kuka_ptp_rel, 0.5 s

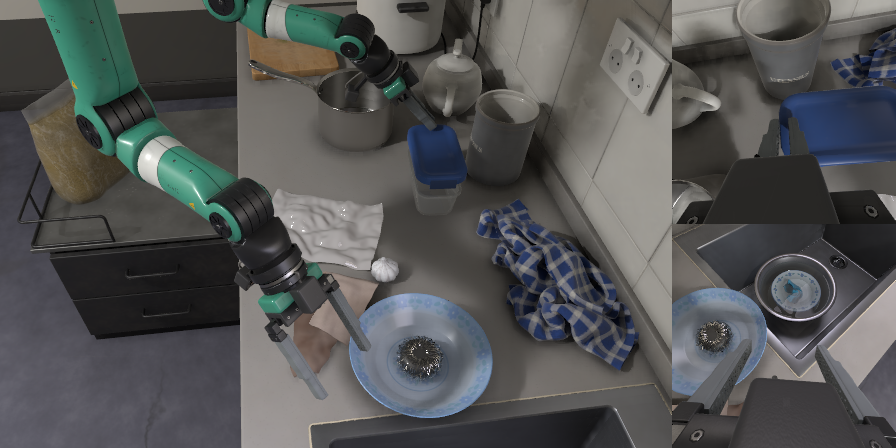R joints 35 -7 99 0 -52 0, 316 -422 139, 53 -37 -77, -57 -82 0, 80. L joints -11 7 78 -16 -48 25, 454 159 122, 64 8 -76, 13 -99 0, 11. Torso joints 462. Base. Camera 338 -807 799, -5 70 -72, 100 8 0

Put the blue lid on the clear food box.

R: PTP_REL {A1 -0.04, A2 0.02, A3 -0.01, A4 -0.02, A5 0.00, A6 0.05}
L: PTP_REL {A1 3.19, A2 -0.39, A3 -4.85, A4 5.79, A5 6.95, A6 -3.12}
L: GRIP(0.0)
